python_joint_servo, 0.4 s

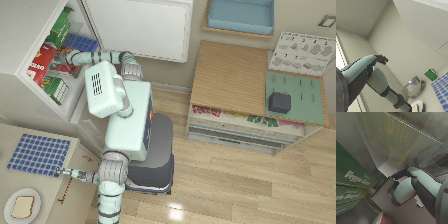R joints 17 53 -9 100 55 -13 9, 578 -332 1236, 79 26 -55, 53 16 83, 39, tips 18 37 68, 18 86 105, 4 91 104. L joints 1 64 -65 137 73 91 -101, 317 228 1114, 88 1 -47, -47 0 -88, 81, tips 13 26 94, 17 -104 94, 4 -104 95. Torso joints 438. Base. Camera -232 382 2250, 5 -44 -90, -100 -10 -1
right.servo_j([0.303, 0.927, -0.151, 1.745, 0.956, -0.235, 0.154])
right.gripper.move(0.039)
right.move_thumb(0.018, 0.037, 0.068)
right.move_index(0.018, 0.086, 0.105)
right.move_middle(0.004, 0.091, 0.104)
left.servo_j([0.011, 1.110, -1.142, 2.396, 1.280, 1.588, -1.768])
left.gripper.move(0.081)
left.move_thumb(0.013, 0.026, 0.094)
left.move_index(0.017, -0.104, 0.094)
left.move_middle(0.004, -0.104, 0.095)
torso.move(0.438)
base.move(0.000, 0.000, 0.000)

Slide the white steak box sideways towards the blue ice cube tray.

right.servo_j([0.295, 0.926, -0.164, 1.742, 0.954, -0.235, 0.150])
right.gripper.move(0.040)
right.move_index(0.018, 0.092, 0.103)
right.move_middle(0.005, 0.088, 0.104)
left.servo_j([0.012, 1.110, -1.142, 2.396, 1.281, 1.587, -1.768])
